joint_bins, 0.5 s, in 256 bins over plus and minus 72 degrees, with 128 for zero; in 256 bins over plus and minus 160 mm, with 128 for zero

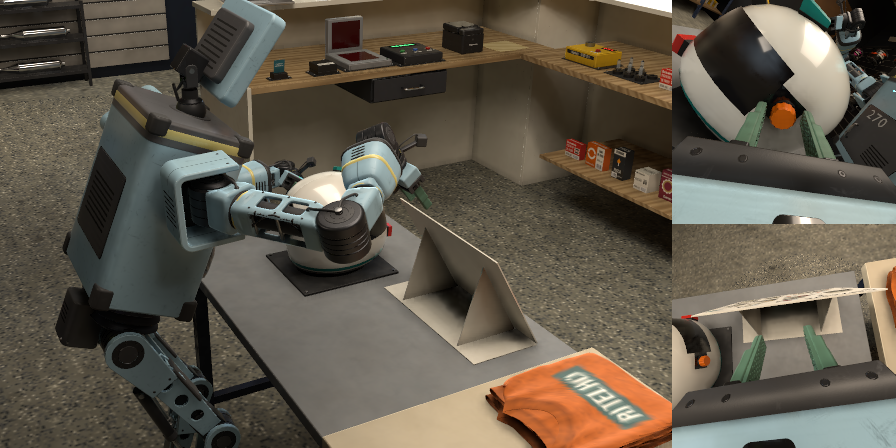R joints 116 66 -75 119 -108 80 47, 537 -312 363, 60 5 -80, 9 -100 1, 50. L joints 53 28 -9 61 -61 98 -56, 524 244 162, -3 -100 0, -83 3 56, 45. Torso joints 436. Base. Camera -471 -1832 1139, 42 80 -42, 89 -46 0

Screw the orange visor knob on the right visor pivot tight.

128 128 128 128 128 128 128 116 130 135 113 128 141 121 223 105 128 128 128 128
